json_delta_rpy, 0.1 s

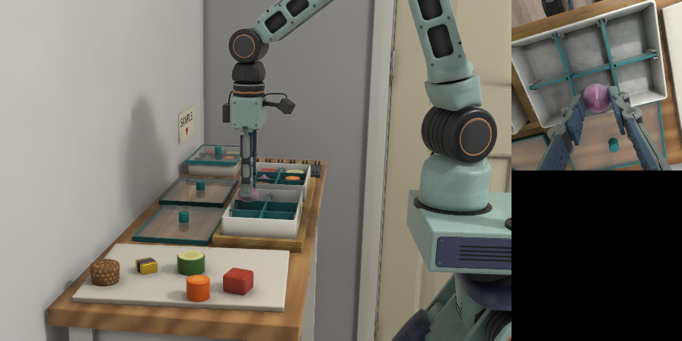R 437 -29 98, 0 0 -100, 6 100 0, 36. Base. Camera 333 1313 459, 6 -97 -24, -100 -7 1

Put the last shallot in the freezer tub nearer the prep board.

{"arm": {"position": {"x": 0.1, "y": 0.1, "z": -8.6}, "grip": 0.22}}
